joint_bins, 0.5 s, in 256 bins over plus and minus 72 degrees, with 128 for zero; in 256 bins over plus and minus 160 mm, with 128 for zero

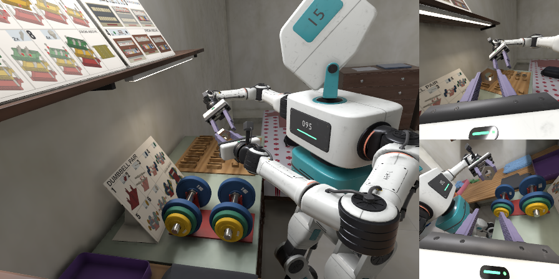R joints 93 98 -88 103 -25 88 -44, 325 -311 291, 0 91 -42, 78 -27 -57, 60. L joints 90 33 -92 115 -21 7 -71, 386 -158 344, 2 -100 -8, -100 -2 -1, 44. Torso joints 352. Base. Camera 638 640 695, -22 -89 -40, -96 28 -10

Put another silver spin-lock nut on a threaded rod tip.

132 138 131 130 113 137 119 120 129 128 128 128 130 128 127 59 126 128 128 128
